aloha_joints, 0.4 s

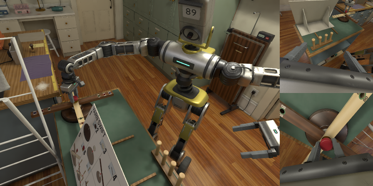R joints 72 59 -68 69 -101 94 -106, 502 -443 121, 0 0 -100, 91 41 0, 34. L joints 60 110 -64 109 -22 63 -85, 352 365 285, 41 -77 -49, -90 -43 -7, 110. Torso joints 407. Base. Camera 873 288 783, -63 -45 -63, -62 79 5
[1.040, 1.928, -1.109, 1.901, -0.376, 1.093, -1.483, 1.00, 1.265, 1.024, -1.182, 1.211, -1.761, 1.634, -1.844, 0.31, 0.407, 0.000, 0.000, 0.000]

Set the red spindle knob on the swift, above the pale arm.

[1.040, 1.926, -1.108, 1.900, -0.377, 1.092, -1.482, 1.00, 1.253, 1.017, -1.164, 1.201, -1.772, 1.637, -1.449, 0.22, 0.407, 0.000, 0.000, 0.000]
